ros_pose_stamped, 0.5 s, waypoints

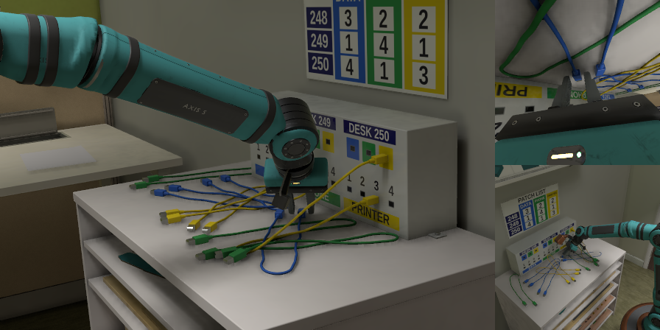R 808 -60 24, 50 37 -79, -59 81 0, 25. Camera -194 -963 436, 67 70 -24, 71 -70 -6
pose: {position: {x: 0.8084, y: -0.0600, z: 0.0236}, orientation: {x: -0.295, y: 0.898, z: 0.102, w: 0.309}}
gripper: {position: 0.0255}

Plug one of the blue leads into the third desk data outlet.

pose: {position: {x: 0.8094, y: -0.0590, z: 0.0189}, orientation: {x: -0.297, y: 0.898, z: 0.102, w: 0.307}}
gripper: {position: 0.0005}
